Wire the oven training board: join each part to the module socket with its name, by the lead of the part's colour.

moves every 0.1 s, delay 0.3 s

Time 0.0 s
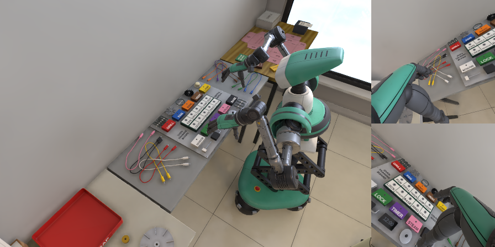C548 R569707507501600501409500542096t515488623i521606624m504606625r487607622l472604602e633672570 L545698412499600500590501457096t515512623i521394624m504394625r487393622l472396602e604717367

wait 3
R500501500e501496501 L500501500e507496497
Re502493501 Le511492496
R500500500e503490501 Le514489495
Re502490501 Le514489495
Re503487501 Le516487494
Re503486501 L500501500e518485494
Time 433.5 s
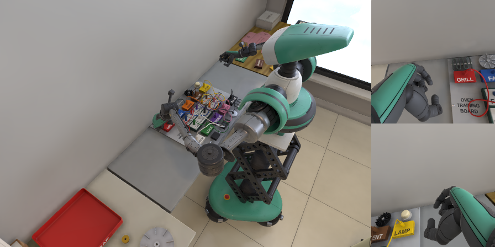C548 R567737594439571465450500586014t517527606i517567608m507544574r490540566l478539560e680666567 L474735456526593524596478482013t518473606i517433608m506457574r490460566l478461559e526680364

L498501498500493512500
hold
L500500500500499502500
hold
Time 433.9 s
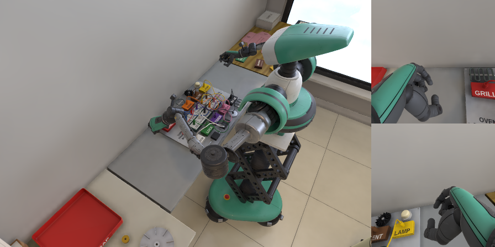C548 R567737594439571465450500586014t517527606i517567608m507544574r490540566l478539560e680666567 L469737453503597526600498494013t518473606i517433608m506457574r490460566l478461559e528678361

L501500500
hold
hold
hold
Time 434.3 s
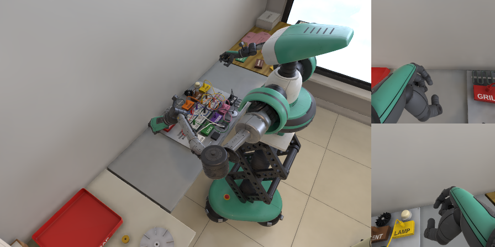C548 R567737594439571465450500586014t517527606i517567608m507544574r490540566l478539560e680666567 L469737453501597526600500495013t518473606i517433608m506457574r490460566l478461559e528678361

hold
hold
hold
hold
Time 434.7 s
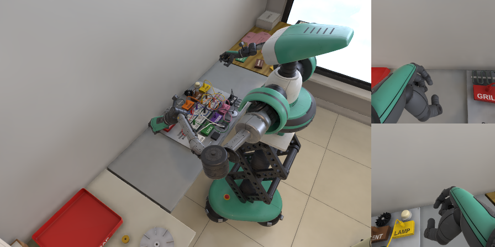C548 R567737594439571465450500586014t517527606i517567608m507544574r490540566l478539560e680666567 L469737453501597526600500495013t518473606i517433608m506457574r490460566l478461559e528678361

hold
hold
hold
hold
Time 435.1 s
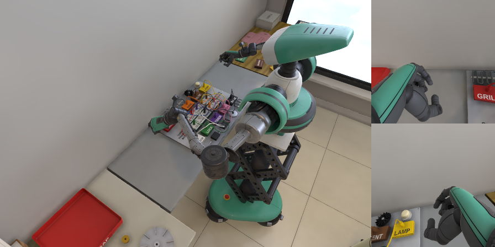C548 R567737594439571465450500586014t517527606i517567608m507544574r490540566l478539560e680666567 L469737453501597526600500495013t518473606i517433608m506457574r490460566l478461559e528678361

done
